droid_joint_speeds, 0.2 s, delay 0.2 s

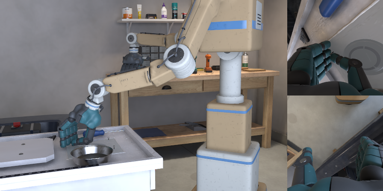R joints 50 12 47 14 -95 -84, 661 -241 188, 0 0 -100, 0 100 0, 156, tips 0 -96 181, 43 93 184, 14 93 184, -14 93 184, -43 93 184. L joints 6 32 68 35 -49 -3, 521 517 18, 47 6 -88, -87 -12 -47, 0, tips 0 -3 172, 43 -25 184, 14 -25 184, -14 -25 184, -43 -25 184. Torso joints 686. Camera -326 1503 415, 46 -87 -16, -89 -47 -2

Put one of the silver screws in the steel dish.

[0.00, 0.00, 0.00, 0.00, 0.00, 0.00, 0.00, 0.000, 0.000, 0.000, 0.000, 0.000, 0.000, 0.000, 0.000, 0.000, 0.000, 0.000, 0.000, 0.000, 0.000, 0.000, -0.01, -0.06, 0.07, -0.26, -0.06, 0.41, 1.00, 0.000, 0.000, 0.000, 0.000, 0.000, 0.000, 0.000, 0.000, 0.000, 0.000, 0.000, 0.000, 0.000, 0.000, 0.000, 0.000]
